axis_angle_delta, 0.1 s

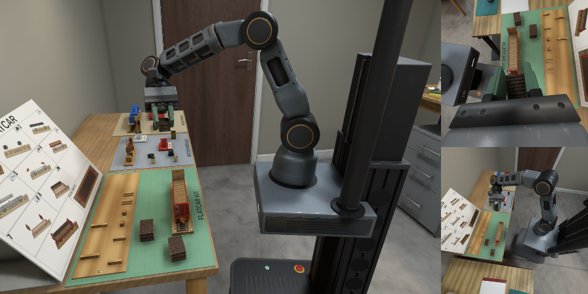R 462 71 209, -26 74 -62, 94 33 0, 31. Base. Camera 274 815 477, 3 -91 -42, -100 -4 1

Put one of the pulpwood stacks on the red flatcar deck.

position: -1.8 3.2 2.9; rotation: 0.01 0.01 -1.00 2.4; gripper: 2.1
